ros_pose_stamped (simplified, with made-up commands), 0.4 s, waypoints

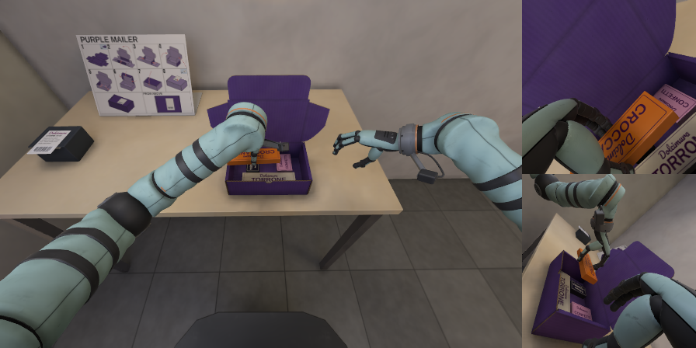R 503 -218 966, 19 33 -93, 46 80 38, 48, tips 13 9 104, 18 70 105, 4 70 105. L 559 19 920, 2 0 -100, -100 -4 -2, 40, tips 12 -11 104, 17 -63 105, 4 -64 105. Base. Head 0 42. Camera 160 -2 1331, 62 0 -78, 0 -100 0
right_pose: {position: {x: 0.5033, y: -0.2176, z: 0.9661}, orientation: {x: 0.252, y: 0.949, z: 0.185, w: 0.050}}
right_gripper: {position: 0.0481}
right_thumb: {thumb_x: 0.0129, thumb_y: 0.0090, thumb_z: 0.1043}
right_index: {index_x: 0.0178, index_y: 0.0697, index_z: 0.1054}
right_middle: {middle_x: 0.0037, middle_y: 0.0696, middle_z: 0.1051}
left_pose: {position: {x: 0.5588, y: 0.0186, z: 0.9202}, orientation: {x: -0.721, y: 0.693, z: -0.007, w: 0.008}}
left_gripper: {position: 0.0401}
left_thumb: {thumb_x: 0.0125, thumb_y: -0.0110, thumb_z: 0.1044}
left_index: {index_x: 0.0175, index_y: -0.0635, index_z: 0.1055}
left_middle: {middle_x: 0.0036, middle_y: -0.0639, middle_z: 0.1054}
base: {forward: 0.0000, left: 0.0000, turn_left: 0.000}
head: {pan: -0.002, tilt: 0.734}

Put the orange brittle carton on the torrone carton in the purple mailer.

right_pose: {position: {x: 0.5031, y: -0.2178, z: 0.9662}, orientation: {x: 0.252, y: 0.949, z: 0.185, w: 0.050}}
right_gripper: {position: 0.0480}
right_thumb: {thumb_x: 0.0130, thumb_y: 0.0095, thumb_z: 0.1043}
right_index: {index_x: 0.0178, index_y: 0.0702, index_z: 0.1047}
right_middle: {middle_x: 0.0037, middle_y: 0.0696, middle_z: 0.1050}
left_pose: {position: {x: 0.5493, y: -0.0286, z: 0.8740}, orientation: {x: -0.707, y: 0.707, z: 0.008, w: 0.010}}
left_gripper: {position: 0.0255}
left_thumb: {thumb_x: 0.0136, thumb_y: -0.0223, thumb_z: 0.1036}
left_index: {index_x: 0.0172, index_y: -0.0556, index_z: 0.1044}
left_middle: {middle_x: 0.0037, middle_y: -0.0595, middle_z: 0.1044}
base: {forward: 0.0000, left: -0.0001, turn_left: 0.000}
head: {pan: -0.005, tilt: 0.732}
